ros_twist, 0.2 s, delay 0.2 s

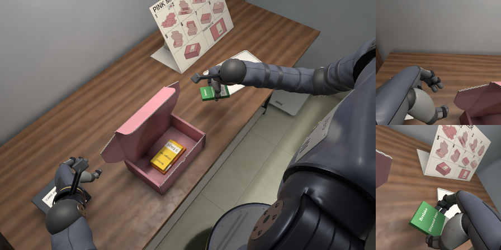R 480 -208 907, 0 0 -100, 75 -66 0, 51, tips 16 13 124, 23 79 126, 6 78 125, -10 41 58, -22 41 52. L 555 280 970, 14 -65 -75, -98 -21 0, 35, tips 15 -22 124, 24 -72 125, 6 -72 125, -10 -40 66, -22 -39 60. Base. Camera 136 355 1648, 36 -43 -83, -78 -63 -2

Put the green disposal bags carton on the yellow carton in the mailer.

right_twist: {linear: {x: -0.002, y: 0.220, z: -0.006}, angular: {x: 0.00, y: 0.01, z: 0.67}}
right_gripper: {position: 0.036}
right_thumb: {thumb_x: 0.000, thumb_y: 0.000, thumb_z: 0.000}
right_index: {index_x: 0.000, index_y: 0.000, index_z: 0.000}
right_middle: {middle_x: 0.000, middle_y: 0.000, middle_z: 0.000}
right_ring: {ring_x: 0.000, ring_y: 0.000, ring_z: 0.000}
right_little: {little_x: 0.000, little_y: 0.000, little_z: 0.000}
left_twist: {linear: {x: 0.000, y: 0.000, z: 0.000}, angular: {x: 0.00, y: 0.00, z: 0.00}}
left_gripper: {position: 0.035}
left_thumb: {thumb_x: 0.000, thumb_y: 0.000, thumb_z: 0.000}
left_index: {index_x: 0.000, index_y: 0.000, index_z: 0.000}
left_middle: {middle_x: 0.000, middle_y: 0.000, middle_z: 0.000}
left_ring: {ring_x: 0.000, ring_y: 0.000, ring_z: 0.000}
left_little: {little_x: 0.000, little_y: 0.000, little_z: 0.000}
cmd_vel: {linear: {x: 0.000, y: 0.000}, angular: {z: 0.00}}
